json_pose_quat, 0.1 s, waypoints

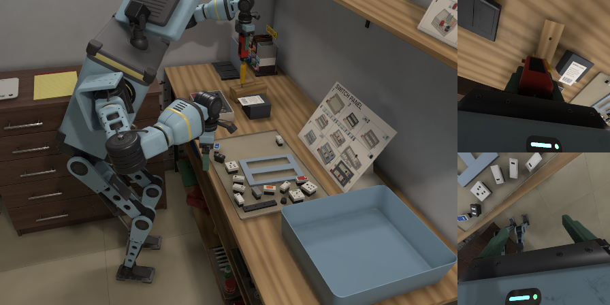R 401 -334 193, 0 0 -100, 0 -100 0, 110. L 513 510 271, 0 0 -100, 53 -85 -1, 42. Base. Camera 488 -1450 1027, -1 81 -59, 100 4 4
{"right": {"position": [0.401, -0.334, 0.193], "rotation": [0.001, -1.000, 0.001, 0.002], "gripper": 0.110}, "left": {"position": [0.513, 0.510, 0.271], "rotation": [0.002, -0.961, -0.275, 0.001], "gripper": 0.042}, "base": [0.000, 0.000, 0.000]}

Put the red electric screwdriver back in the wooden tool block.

{"right": {"position": [0.401, -0.335, 0.193], "rotation": [0.001, -1.000, 0.001, 0.000]}, "left": {"position": [0.557, 0.502, 0.273], "rotation": [0.005, -0.960, -0.279, -0.001], "gripper": 0.032}}
